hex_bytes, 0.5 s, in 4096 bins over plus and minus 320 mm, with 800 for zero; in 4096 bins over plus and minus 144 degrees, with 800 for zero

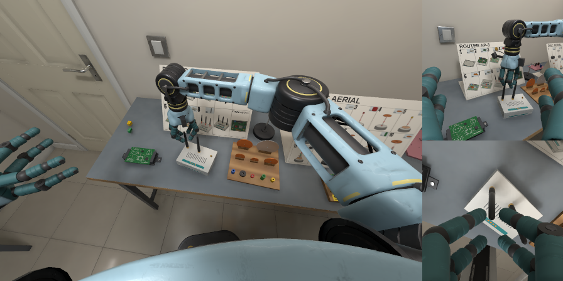R -96 458 351, 3 100 -7, 94 0 35, 13, tips 18 -14 131, 19 15 131, -19 14 131, -19 -15 131. L -339 277 168, 60 7 80, 80 -7 -59, 112, tips 19 66 131, 19 -66 131, -19 -66 131, -19 66 131. Base. Camera 1457, 0 81 58, 100 0 0

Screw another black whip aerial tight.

83A8647F87BD8024ACE23800800800800800800800800800800800800800800800800800800000800800800800800800800800800800800800800800800
